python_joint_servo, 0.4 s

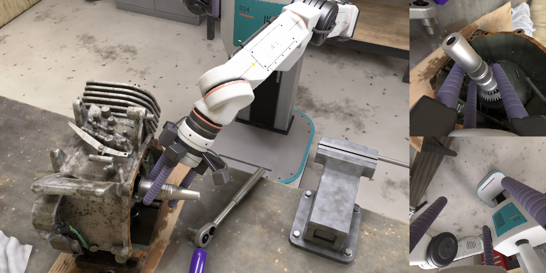R joints 152 26 75 88 95 134 -167, 432 -55 277, 0 0 -100, 0 -100 0, 116. L joints 123 -7 11 31 28 -61 -75, 922 30 123, 57 -35 -74, 79 -1 62, 56. Torso joints 490. Camera 1301 301 754, -64 -28 -72, -39 92 -1
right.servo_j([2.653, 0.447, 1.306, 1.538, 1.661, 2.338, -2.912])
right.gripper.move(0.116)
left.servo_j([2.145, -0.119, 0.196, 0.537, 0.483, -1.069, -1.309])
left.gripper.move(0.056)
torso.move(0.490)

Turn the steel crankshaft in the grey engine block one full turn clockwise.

right.servo_j([2.651, 0.446, 1.305, 1.536, 1.660, 2.338, -2.914])
left.servo_j([2.308, -0.113, 0.191, 0.916, 0.391, -0.572, -1.594])
left.gripper.move(0.044)
